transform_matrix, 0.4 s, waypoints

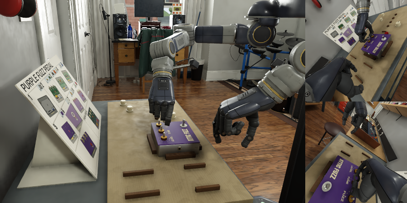R 508 27 91, 1 -3 -100, 18 98 -2, 10, tips 17 30 106, 18 64 108, 6 45 63, -10 43 56, -22 42 51. L 397 226 131, 2 -1 -100, -91 42 -2, 28, tips 15 -17 124, 15 -76 125, 6 -43 74, -10 -40 66, -21 -39 59. Base. Camera 669 680 405, -17 -93 -34, -99 17 1
right matrix: -0.984 0.179 0.007 0.508 0.179 0.984 -0.026 0.027 -0.012 -0.024 -1.000 0.091; gripper: 0.010; thumb: 0.017 0.030 0.106; index: 0.018 0.064 0.108; middle: 0.006 0.045 0.063; ring: -0.010 0.043 0.056; little: -0.022 0.042 0.051
left matrix: -0.416 -0.909 0.019 0.397 -0.910 0.415 -0.014 0.226 0.004 -0.023 -1.000 0.131; gripper: 0.028; thumb: 0.015 -0.017 0.124; index: 0.015 -0.076 0.125; middle: 0.006 -0.043 0.074; ring: -0.010 -0.040 0.066; little: -0.021 -0.039 0.059
base: 0.000 0.000 0.000

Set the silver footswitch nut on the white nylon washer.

right matrix: -0.959 -0.282 0.011 0.445 -0.282 0.959 -0.022 -0.006 -0.004 -0.025 -1.000 0.087; gripper: 0.000; thumb: 0.018 0.036 0.103; index: 0.019 0.057 0.105; ring: -0.011 0.042 0.056; little: -0.021 0.041 0.052
left matrix: -0.415 -0.909 0.019 0.397 -0.910 0.415 -0.012 0.226 0.003 -0.022 -1.000 0.131; gripper: 0.027; thumb: 0.015 -0.018 0.124; middle: 0.006 -0.043 0.075
